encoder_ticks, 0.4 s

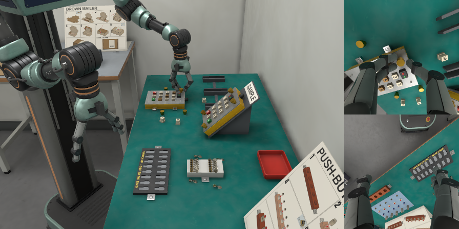R joints 14 -7 100 -7 -114 -91, 475 -204 202, 0 0 -100, 0 100 0, 126, tips 0 -75 146, 12 74 147, -12 74 147. L joints -21 34 100 33 -77 -165, 309 405 52, 0 0 -100, 99 16 0, 18, tips 0 18 145, 12 -17 146, -12 -17 146. Torso joints 889. Base. Camera 1030 -571 679, -53 66 -54, 80 61 -4
2202,1974,3191,1969,752,1009,126,0,-75,146,12,74,147,-12,74,147,1812,2438,3184,2418,1168,171,18,0,18,145,12,-17,146,-12,-17,146,889,0,0,2048

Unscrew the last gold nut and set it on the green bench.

2202,1974,3191,1969,752,1009,126,0,-75,146,12,74,147,-12,74,147,1812,2438,3184,2419,1169,174,12,0,14,145,12,-13,146,-12,-13,146,889,0,0,2048
